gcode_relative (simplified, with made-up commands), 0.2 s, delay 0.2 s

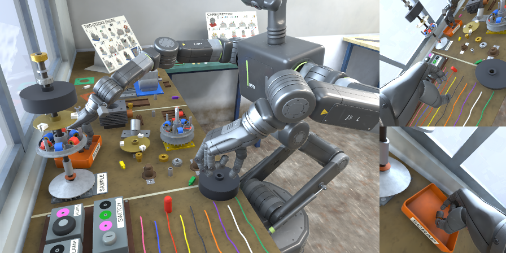R 769 -95 30, 7 -1 -100, 98 -18 7, 15, tips 15 26 124, 15 68 125, 6 45 69, -10 41 62, -21 39 56. L 506 368 175, 0 0 -100, -77 64 0, 34, tips 15 -22 125, 24 -71 126, 6 -71 125, -10 -41 66, -21 -39 60. Base. Camera 779 758 555, -39 -78 -50, -90 44 1

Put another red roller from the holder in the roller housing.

T1 G91 G1 X0.1 Y0.0 Z12.7 A0.0 B0.0 C0.0 S15.0
T1 M100 (ring) 0.1 -0.1 1.0
